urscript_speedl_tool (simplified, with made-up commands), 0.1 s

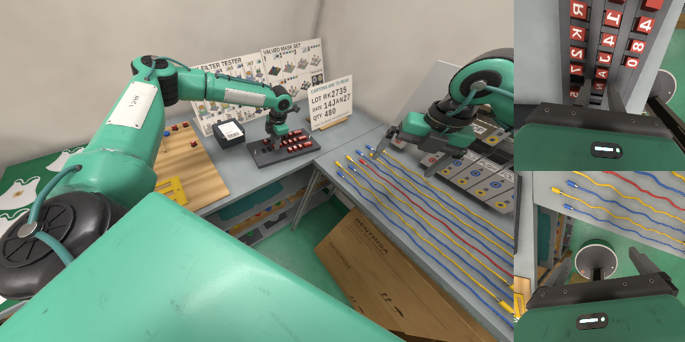R 372 330 292, 0 100 0, 87 0 -49, 110. L 79 516 569, 0 100 -1, 38 0 -93, 32. Base. Head 29 51. Camera 562, 0 78 63, 100 0 0

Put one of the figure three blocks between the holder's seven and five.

right: speedl(in_tool([0.000, 0.000, 0.000, 0.00, 0.00, 0.00]), a=5)
right: rq_move(0)
left: speedl(in_tool([-0.077, -0.026, -0.154, 0.00, 0.00, 0.00]), a=5)
left: rq_move(181)
set_base([0.000, 0.000, 0.00])
set_head([0.00, 0.00])
